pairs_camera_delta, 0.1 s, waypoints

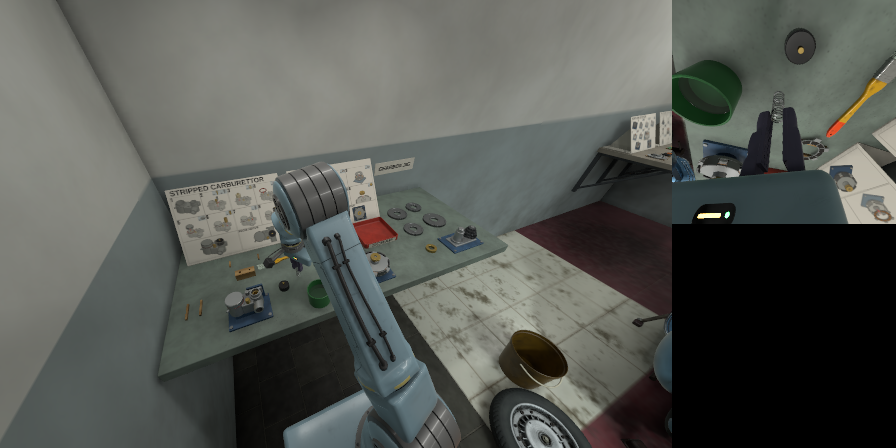R -138 144 772, 0 80 60, -86 -31 41, 13. Camera 1468, 0 -80 -60

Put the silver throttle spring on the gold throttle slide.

position x=-55 y=-2 z=-58 rotation rx=+0.1 ry=-19.5 rz=-14.5 grip=-13
